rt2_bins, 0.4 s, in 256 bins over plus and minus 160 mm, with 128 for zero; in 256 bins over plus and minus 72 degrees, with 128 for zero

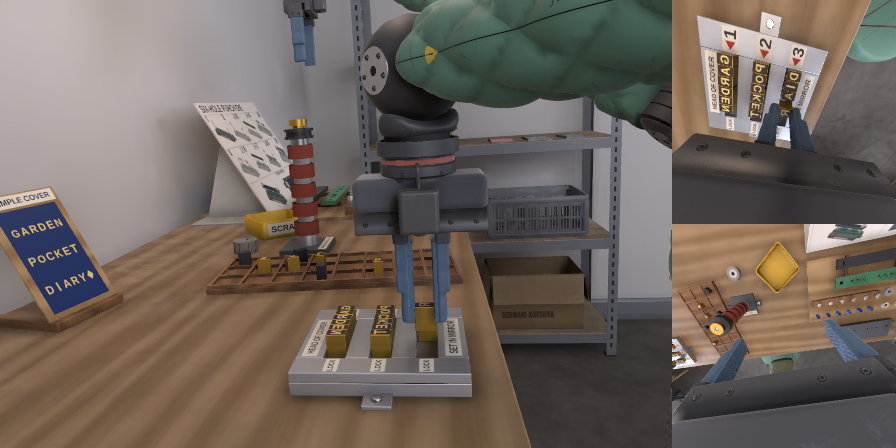R 766 -230 330, 0 0 -100, 0 -100 0, 110. L 591 366 52, 0 0 -100, -100 6 0, 17. Camera 610 861 234, 11 -97 -20, -99 -10 -7

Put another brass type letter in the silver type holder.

0 128 128 128 128 128 128 0 128 125 122 128 128 128 255
